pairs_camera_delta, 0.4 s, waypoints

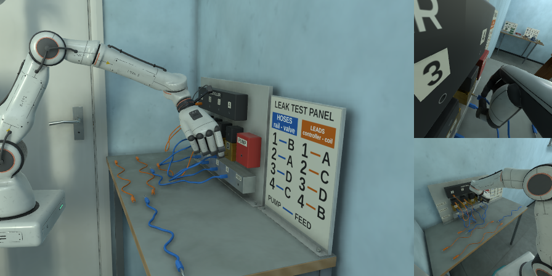R 36 68 1206, 32 89 32, 36 20 -91, 0, tips 24 53 155, 26 79 157, 9 64 89, -15 61 80, -31 59 73. Base. Camera 436, 2 -98 -21

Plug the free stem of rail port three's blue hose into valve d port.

position x=+9 y=-4 z=+2 rotation rx=+0.9 ry=+0.3 rz=-2.3 grip=+1 thumb thumb_x=+4 thumb_y=+21 thumb_z=-11 index index_x=+4 index_y=-19 index_z=-12 middle middle_x=+0 middle_y=+0 middle_z=+0 ring ring_x=+0 ring_y=+1 ring_z=-1 little little_x=+1 little_y=+0 little_z=+0 | base forward=+0 left=+0 turn_left=+0.0
